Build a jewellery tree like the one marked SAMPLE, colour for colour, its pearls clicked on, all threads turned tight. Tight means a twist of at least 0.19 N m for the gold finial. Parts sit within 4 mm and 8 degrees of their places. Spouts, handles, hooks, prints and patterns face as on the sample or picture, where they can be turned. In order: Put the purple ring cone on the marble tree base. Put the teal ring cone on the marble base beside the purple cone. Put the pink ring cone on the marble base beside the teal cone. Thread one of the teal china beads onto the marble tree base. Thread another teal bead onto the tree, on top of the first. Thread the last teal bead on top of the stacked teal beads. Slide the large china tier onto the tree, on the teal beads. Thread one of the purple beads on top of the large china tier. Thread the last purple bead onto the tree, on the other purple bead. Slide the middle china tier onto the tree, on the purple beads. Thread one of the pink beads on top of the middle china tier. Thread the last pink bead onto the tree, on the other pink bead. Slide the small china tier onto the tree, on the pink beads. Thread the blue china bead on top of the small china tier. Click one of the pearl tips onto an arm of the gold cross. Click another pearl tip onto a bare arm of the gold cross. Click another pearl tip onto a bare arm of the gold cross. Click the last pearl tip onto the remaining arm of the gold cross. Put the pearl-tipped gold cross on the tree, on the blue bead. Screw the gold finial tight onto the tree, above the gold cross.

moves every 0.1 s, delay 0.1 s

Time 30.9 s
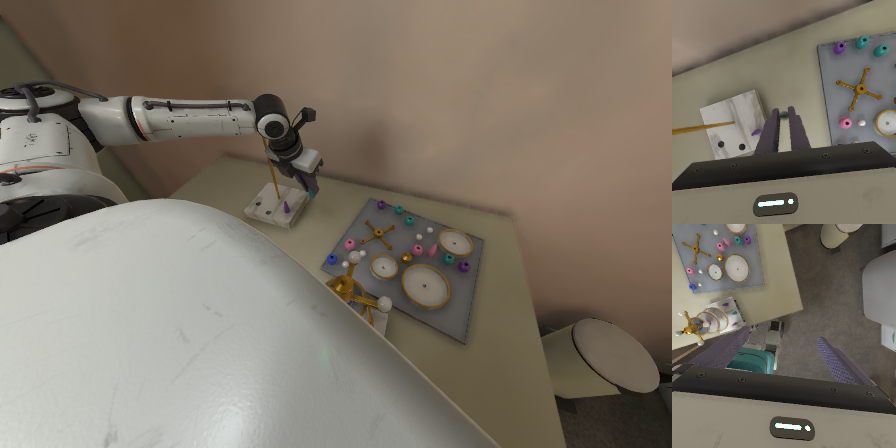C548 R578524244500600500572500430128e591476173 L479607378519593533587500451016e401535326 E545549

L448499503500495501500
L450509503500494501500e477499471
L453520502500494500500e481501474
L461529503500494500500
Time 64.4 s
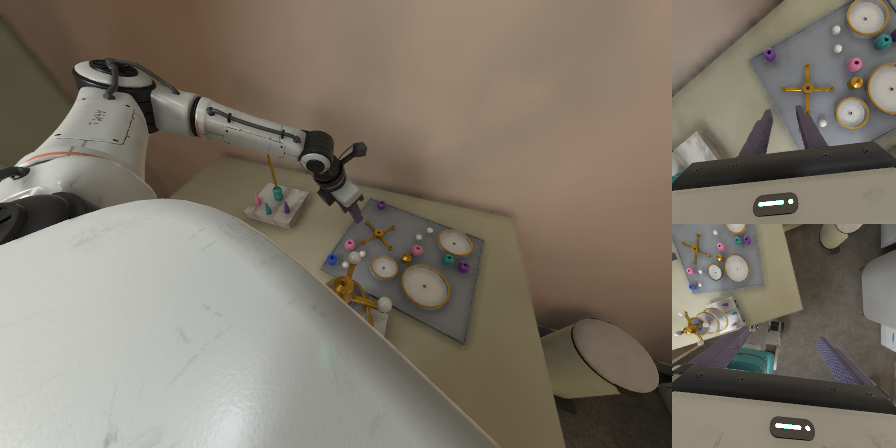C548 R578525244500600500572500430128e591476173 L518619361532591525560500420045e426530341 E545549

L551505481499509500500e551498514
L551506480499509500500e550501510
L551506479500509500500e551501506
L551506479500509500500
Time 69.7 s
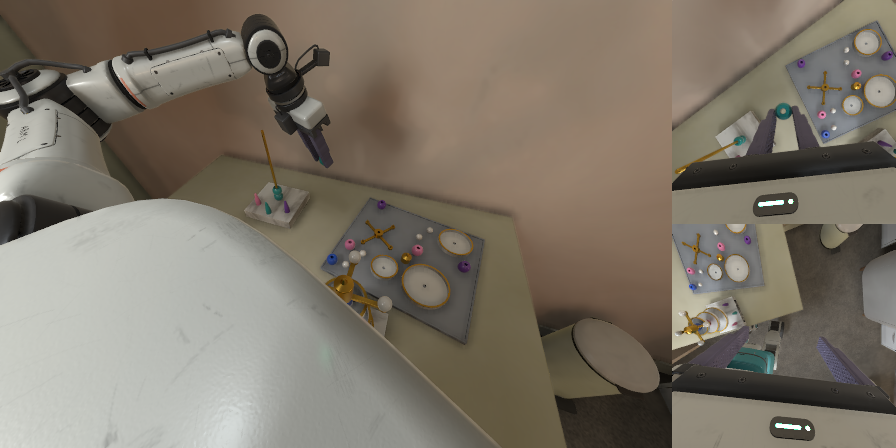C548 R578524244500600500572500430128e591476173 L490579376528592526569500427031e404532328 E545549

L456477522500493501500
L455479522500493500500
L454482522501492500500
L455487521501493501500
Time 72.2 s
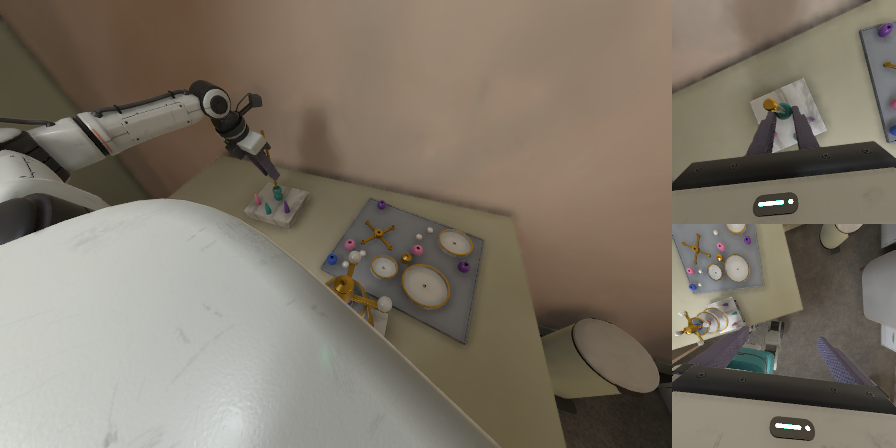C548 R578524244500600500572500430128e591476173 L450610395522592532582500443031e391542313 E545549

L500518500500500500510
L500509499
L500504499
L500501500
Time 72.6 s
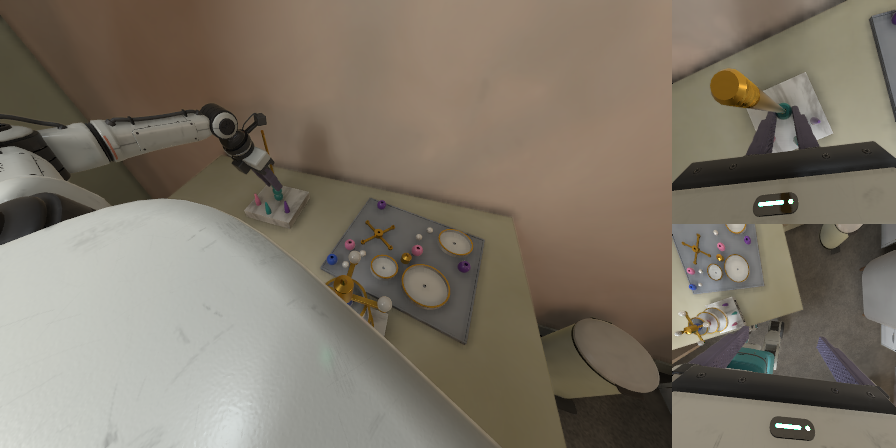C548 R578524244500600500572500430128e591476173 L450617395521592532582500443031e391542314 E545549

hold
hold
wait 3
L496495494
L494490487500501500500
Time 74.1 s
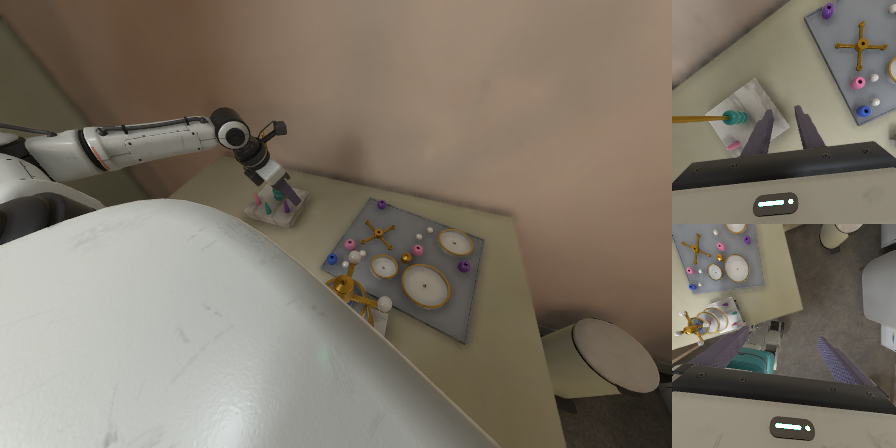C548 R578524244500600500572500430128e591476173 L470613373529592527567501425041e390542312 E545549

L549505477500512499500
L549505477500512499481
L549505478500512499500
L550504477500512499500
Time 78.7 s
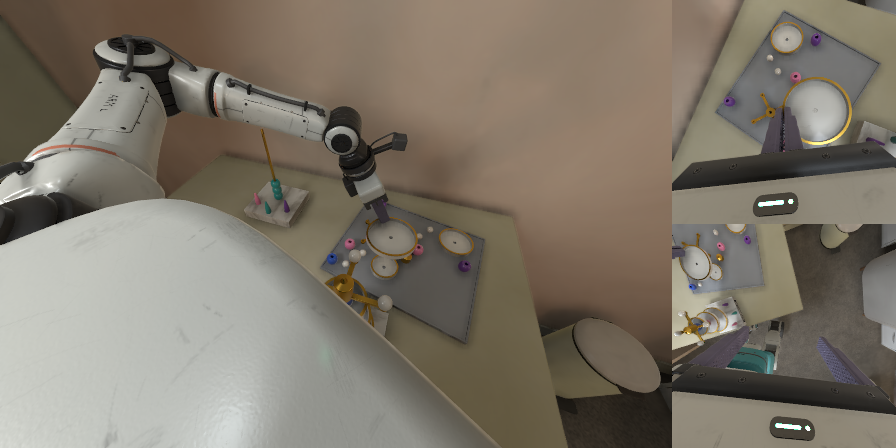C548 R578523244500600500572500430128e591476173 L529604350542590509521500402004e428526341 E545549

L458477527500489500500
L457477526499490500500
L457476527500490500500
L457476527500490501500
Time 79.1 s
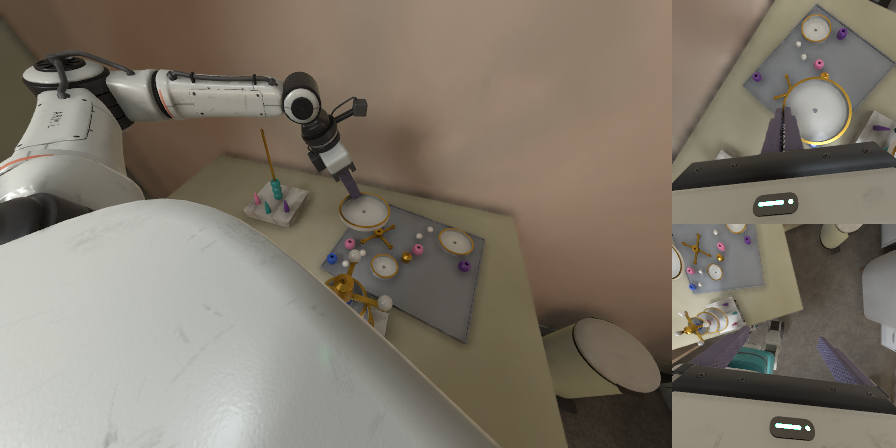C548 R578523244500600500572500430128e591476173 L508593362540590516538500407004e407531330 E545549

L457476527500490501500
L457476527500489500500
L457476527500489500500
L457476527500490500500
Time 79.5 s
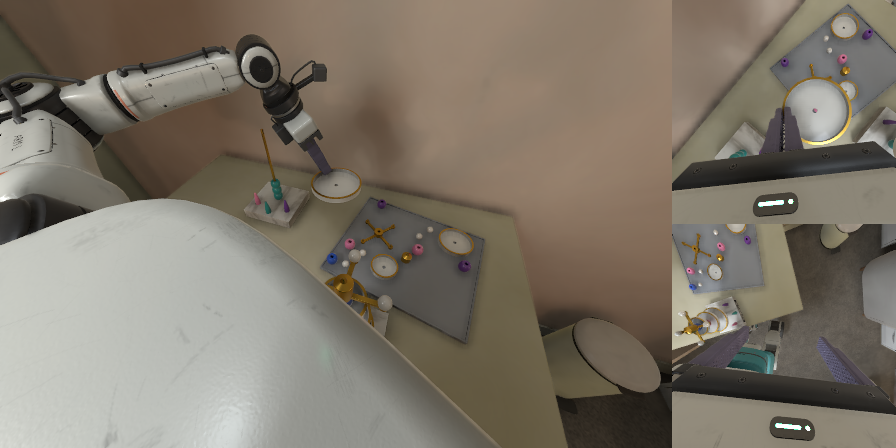C548 R578523244500600500572500430128e591476173 L491583372537591521550500413004e400535325 E545549

L457476527500490500500
L457476527500489500500
L457476527500489501500
L457477527500489501500
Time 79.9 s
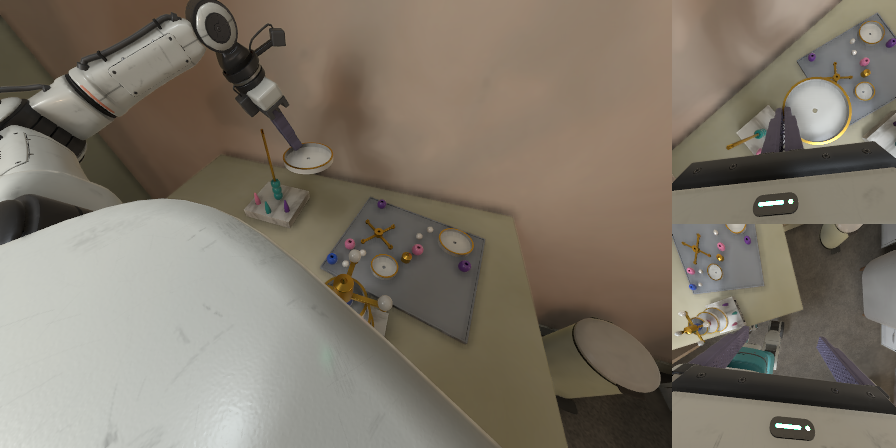C548 R578523244500600500572500430128e591476173 L472573384533590526563500422004e396537320 E545549

L457478527500489500500
L457481528500489500500
L457487527501489500500
L460495526501490501500
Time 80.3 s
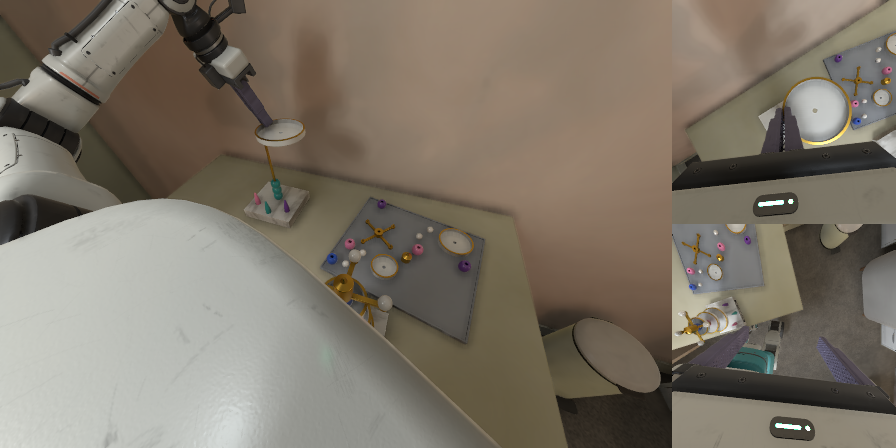C548 R578523244500600500572500430128e591476173 L451563397528591532576499435004e396537320 E545549

L469502520500492501500
Re500499500 L481506512500495500500e501504500
L491504506501497500500
hold
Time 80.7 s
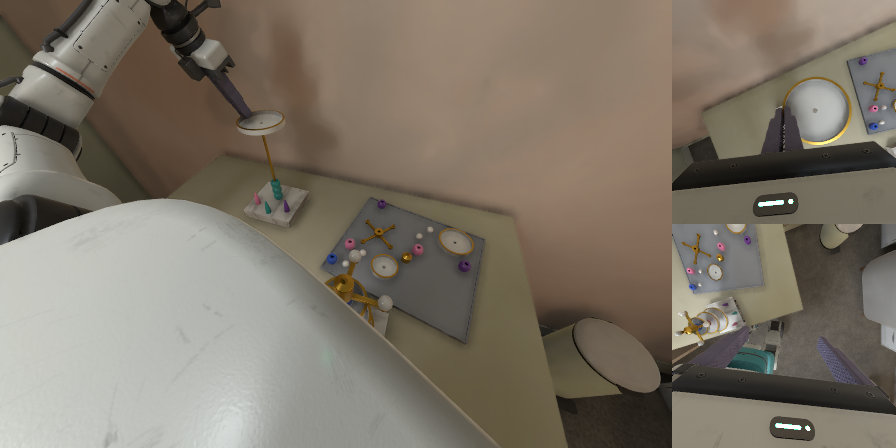C548 R578523244500600500572500430128e591476173 L439564404524591534582500443004e396538320 E545549

hold
hold
L501503499
L501507499
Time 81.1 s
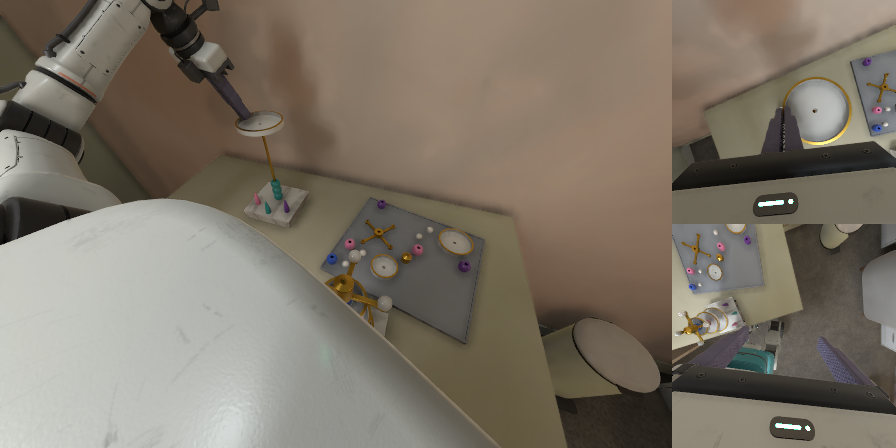C548 R578523244500600500572500430128e591476173 L438565404524591535582500443004e396538320 E545549

L500508500
L500507500
L500508500
L500508499
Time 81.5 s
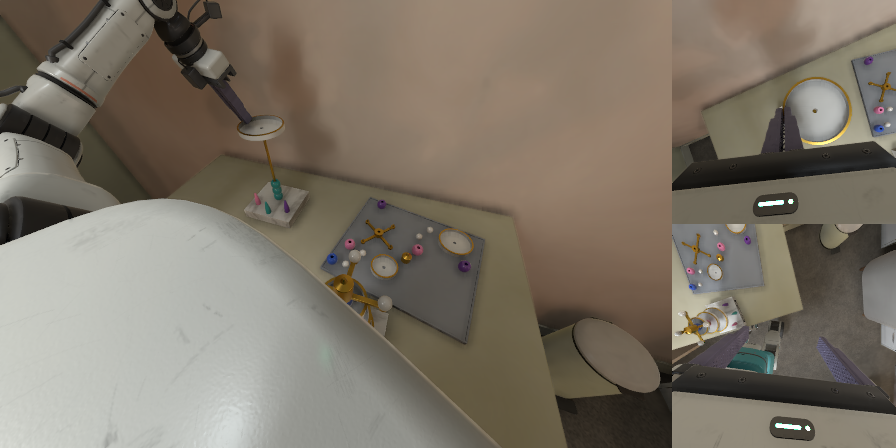C548 R578523244500600500572500430128e591476173 L439568404524591535582500443004e395539319 E545549

L500507499
L500506500
hold
hold
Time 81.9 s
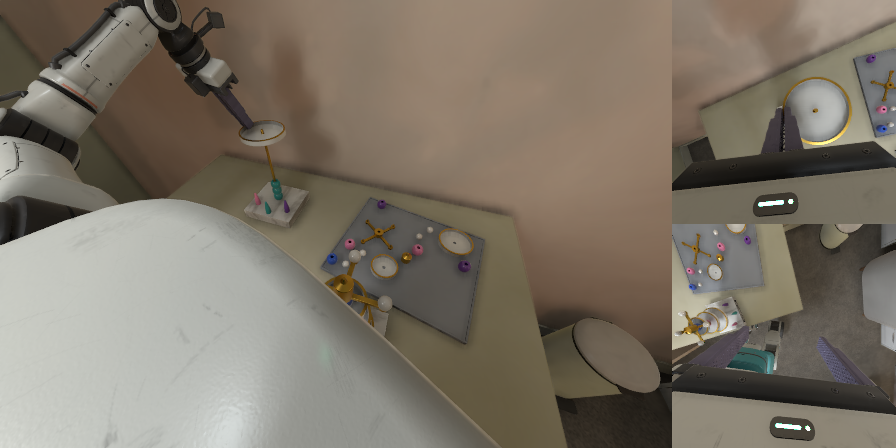C548 R578523244500600500572500430128e591476173 L438571404524591535582500443004e394540318 E545549

hold
L500507500
L500517500
L500531499
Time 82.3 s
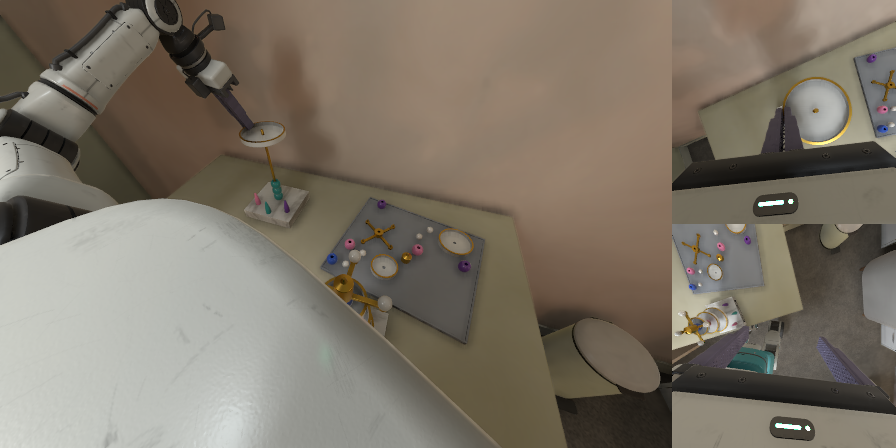C548 R578523244500600500572500430128e591476173 L438573404524591535582500443004e394540317 E545549

L500540499e495509492
L500547500e495510491
L501549500
L500546499
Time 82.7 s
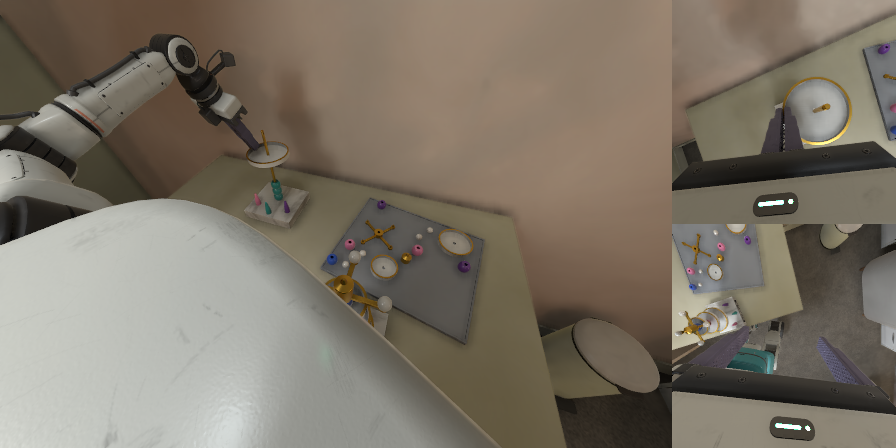C548 R578524244500600500572500430128e591476173 L439590404524591535582500443004e392544314 E545549

L500538499
L500527500
L500518500500500500513
L500509500
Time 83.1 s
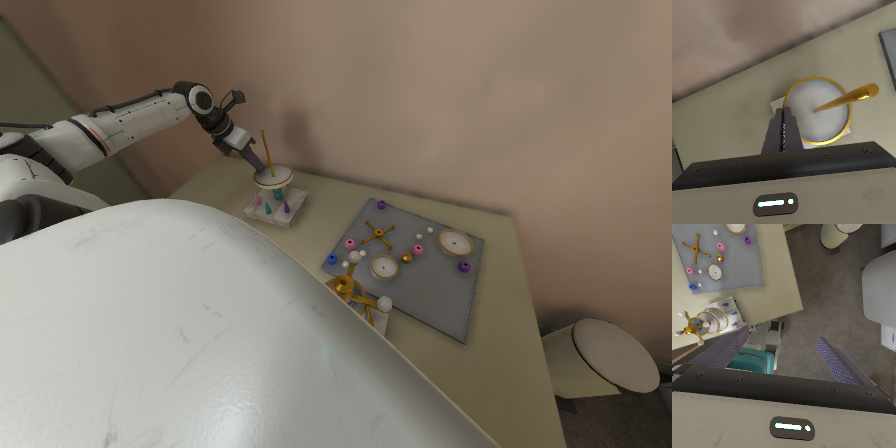C548 R578524244500600500572500430128e591476173 L439608404524591535582500443004e391544313 E545549

L500503500
hold
hold
hold
hold
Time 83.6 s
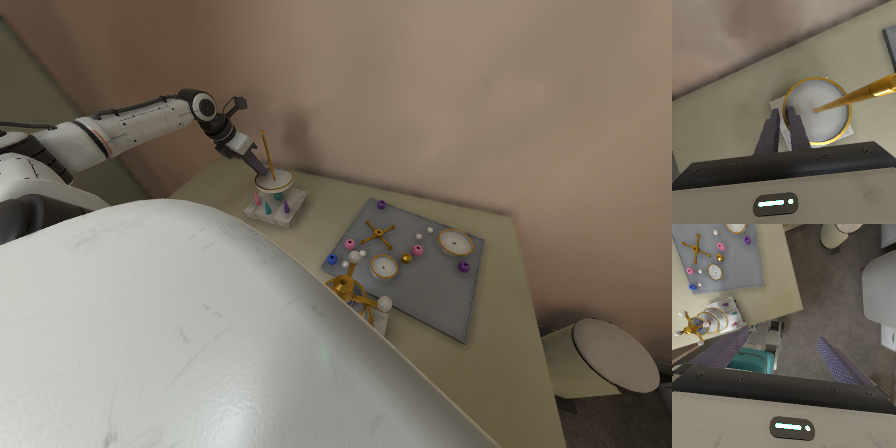C548 R578524244500600500572500430128e591476173 L439610404524591535582500443017e391544313 E545549

L500492499
L500481499
L500467500e500503499
L500456500
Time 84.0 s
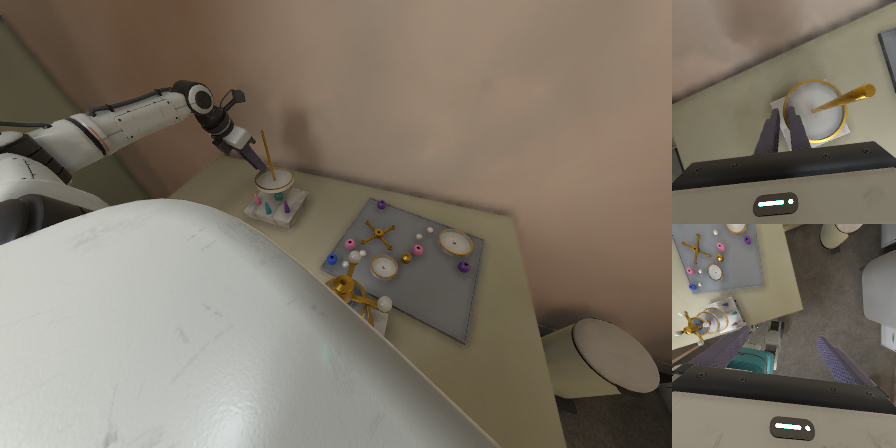C548 R578524244500600500572500430128e591476173 L438604404524591535582501443017e391544312 E545549

L500450500
L501448500499501500500
L505447501
L512451502500501500500
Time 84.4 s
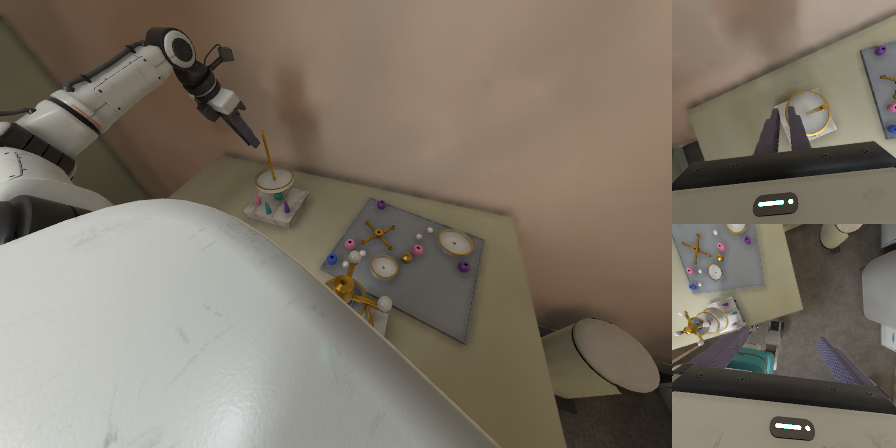C548 R578524244500600500572500430128e591476173 L439579404524591534582500443017e393541316 E545549

L528469505
L542491507500502500500
L546513507500503500500
L545526507
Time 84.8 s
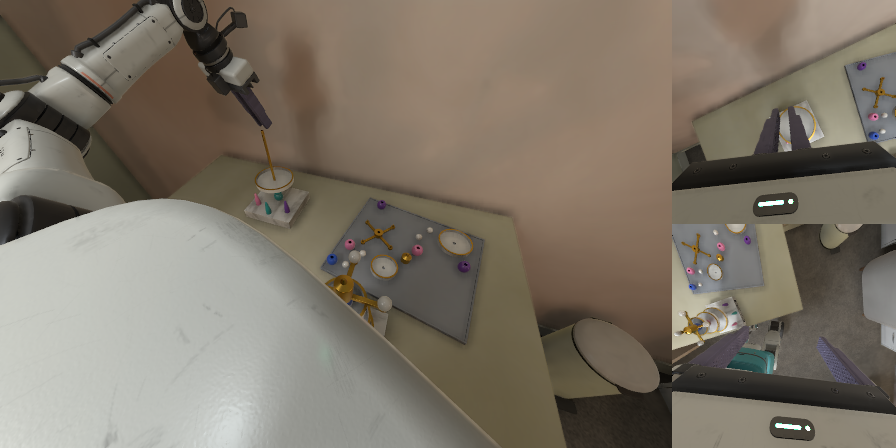C548 R578524244500600500572500430128e591476173 L452572407525591534581500441017e398536322 E545549

L544532507500502499500
L544533507501502499500
L543533506501502499500
L543533506500502500529e525490516
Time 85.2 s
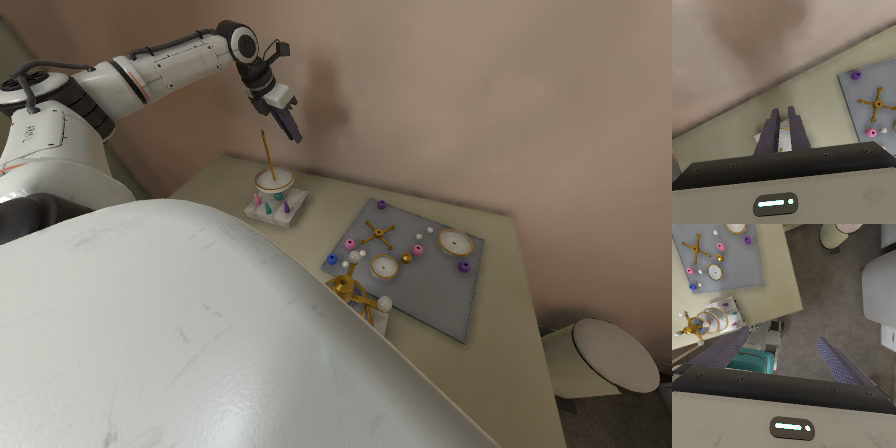C548 R578524244500600500572500430128e591476173 L472585410526590534579500439017e405532329 E545549

L543533507500502500500
L544532507501502499500
L543534505501502499500
L543532504501502499500
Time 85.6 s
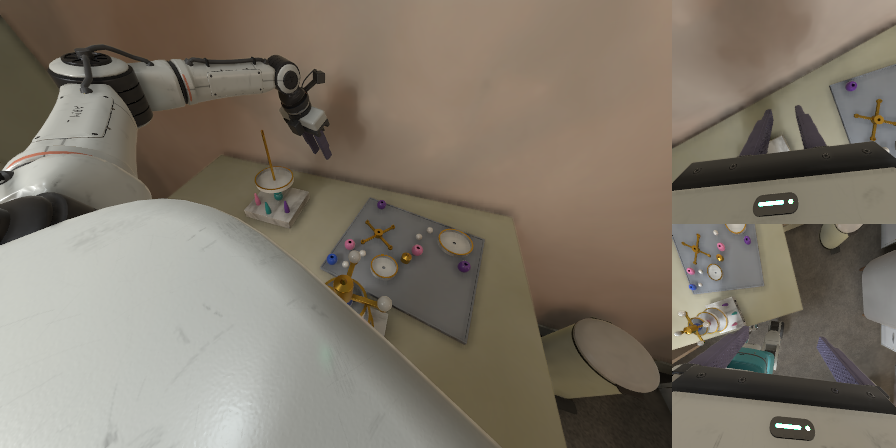C548 R578524244500600500572500430128e591476173 L491600412527591533577500436046e418529337 E545549

L545531499500502499500
L546530493500502500500
L545527487501503500500e534503509
L544524482e531501506
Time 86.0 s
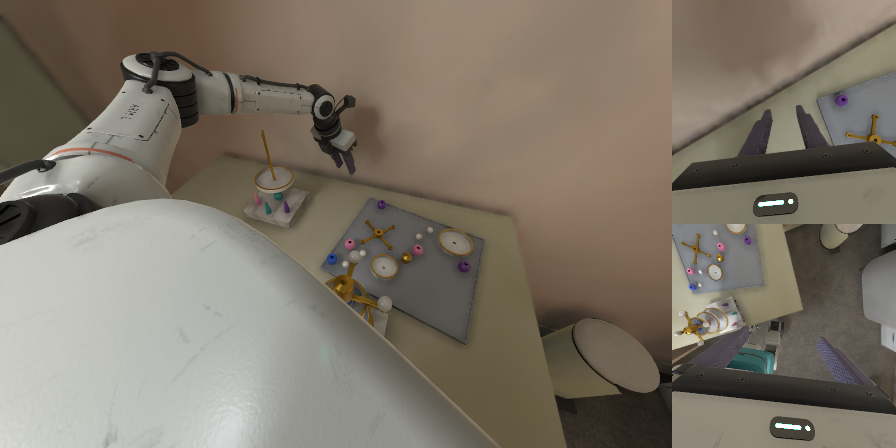C548 R578524244500600500572500430128e591476173 L513615410529590532574500433046e438531345 E545549

L543521476501502499500
L542520472500502499500
L539517471500502500500
L535515472500502500500
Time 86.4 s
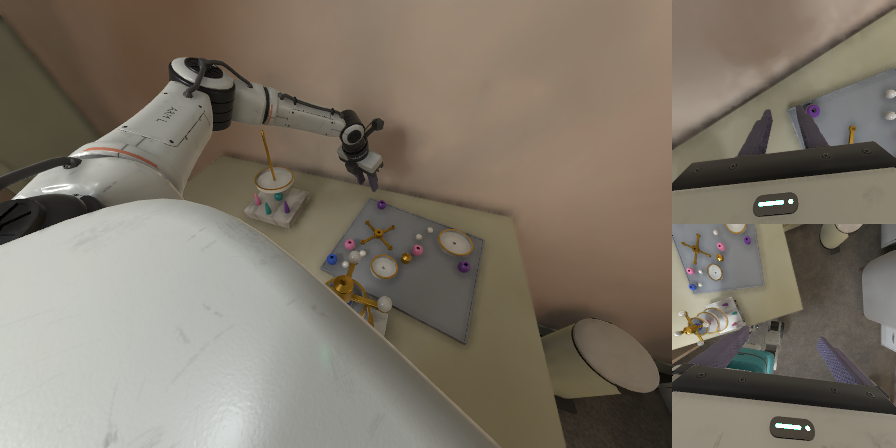C548 R578524244500600500572500430128e591476173 L532624399530590532573500431046e450533346 E545549

L527511478e521502500
L517507485500501499500e514499500
L508503493
L502501498
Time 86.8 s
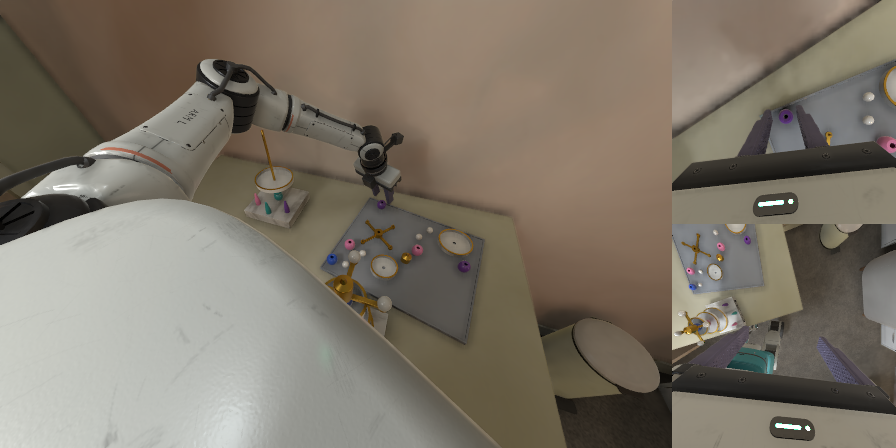C548 R578524244500600500572500430128e591476173 L540627392531590531572500430046e457533346 E545549

hold
hold
L500508501
L500516501
L500518500
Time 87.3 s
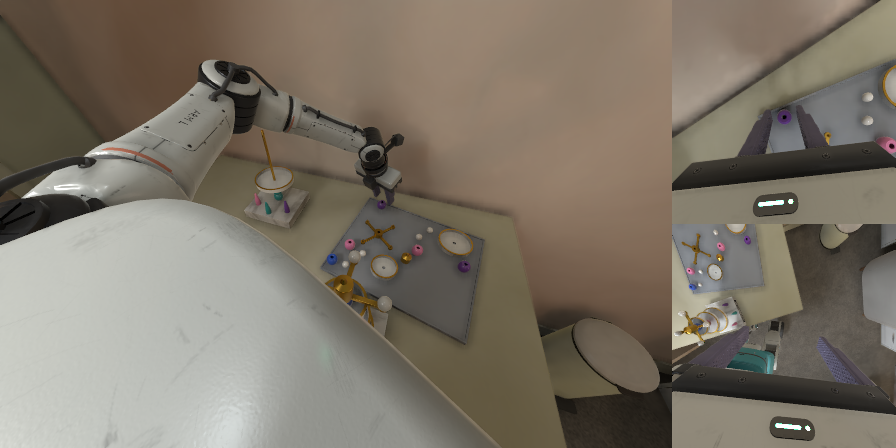C548 R578524244500600500572500430128e591476173 L541628392531590531572500430046e457534346 E545549

L500515500500500500479
L499509501
L499505500
hold
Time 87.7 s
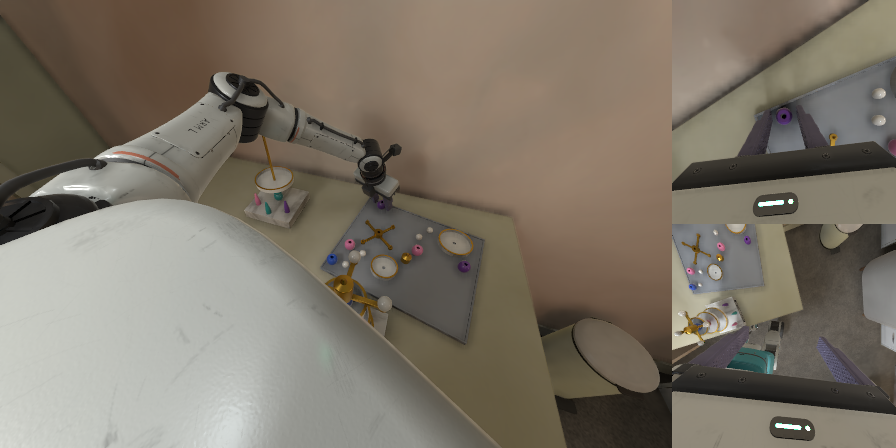C548 R578524244500600500572500430128e591476173 L540635392531590531571500430045e459538346 E545549

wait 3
L500500500500500500493
hold
hold
L500492500
L497484500
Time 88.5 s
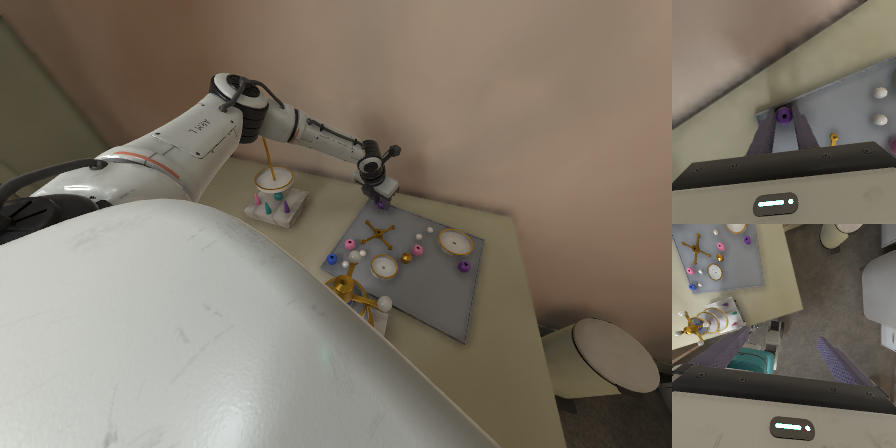C548 R578524244500600500572500430128e591476173 L540635392531590531571500430030e459538346 E545549

L488474501500499500500
L478467501500498500500e473481500
L470464502500497500500e466479498
L464465502500497501500
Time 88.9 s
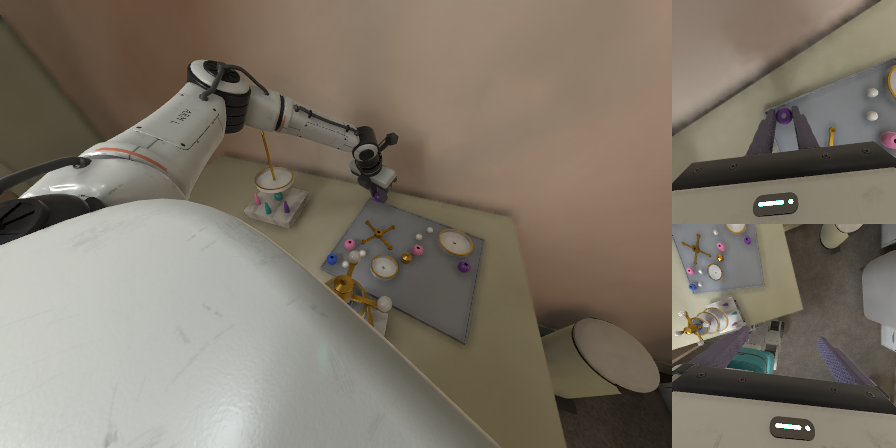C548 R578524244500600500572500430128e591476173 L535625392531590532572500431030e451532346 E545549

L462466502499497501500
L461467502499496500500
L461467502500496500500
L461467503500496500500
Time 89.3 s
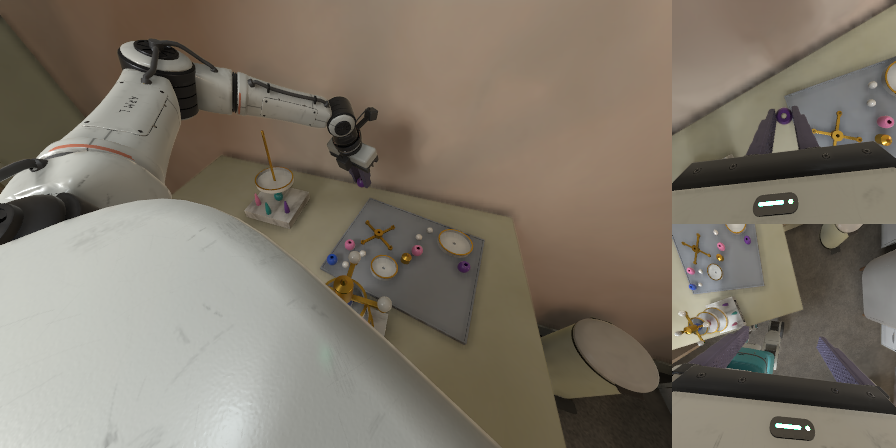C548 R578524244500600500572500430128e591476173 L519610393529590533576500435030e433527343 E545549

L461467503500496500500
L461468502500496501500
L461468502500497501500
L461467503499497500500
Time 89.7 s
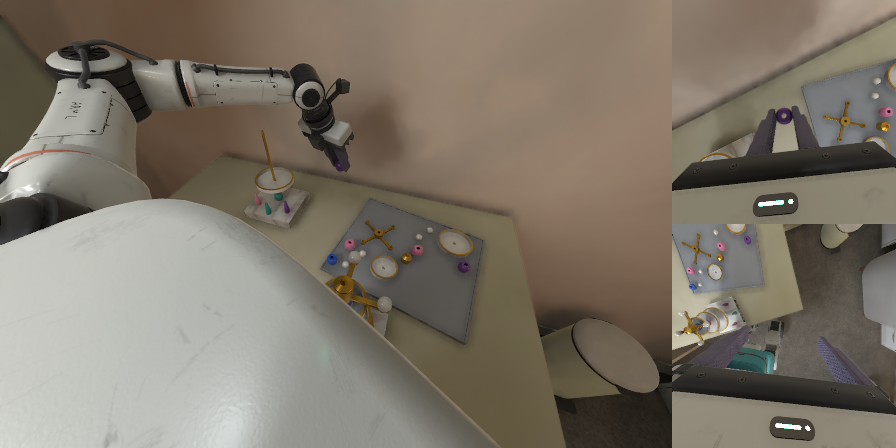C548 R578524244500600500572500430128e591476173 L502595394527590535580500440030e417527336 E545549

L460467503499496500500
L460467503500496501500
L460467503500496501500
L460468503500496500500
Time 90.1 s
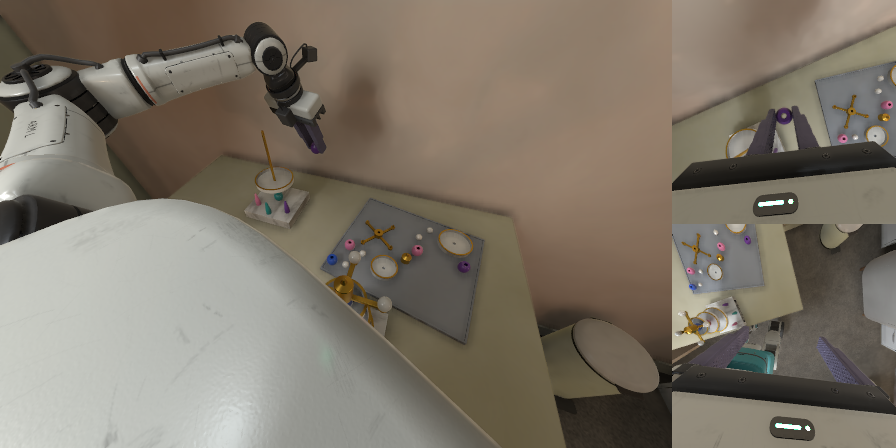C548 R578524244500600500572500430128e591476173 L482579395525590536583500444030e404532328 E545549

L458471503500496500500
L455475503500496501500
L455483503500496501500e491514488
L458490503500496501500e491515490
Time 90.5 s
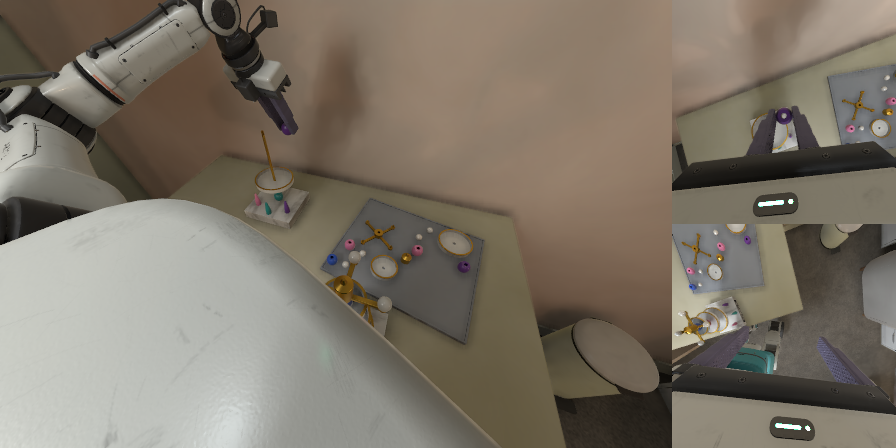C548 R578524244500600500572500430128e591476173 L466568396523590538586500448030e399536323 E545549

L468496503
L479500502500498500500
L489501501
hold
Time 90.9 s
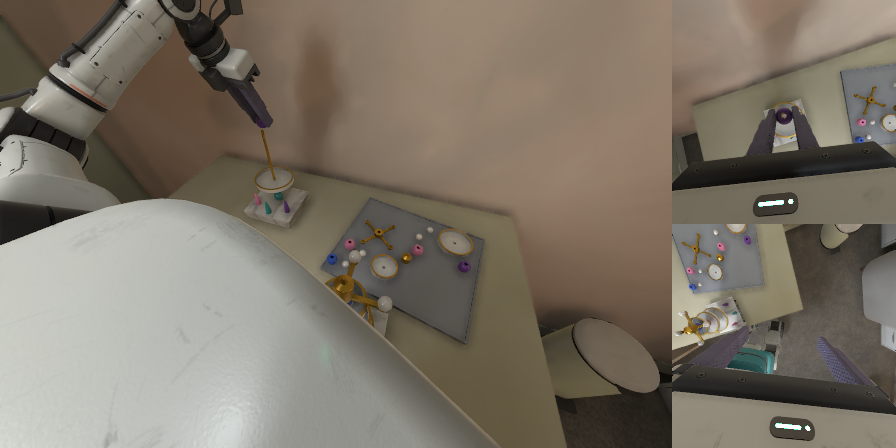C548 R578524244500600500572500430128e591476173 L451565397521590539588500452030e395540319 E545549

hold
hold
hold
L501503500
L501507500
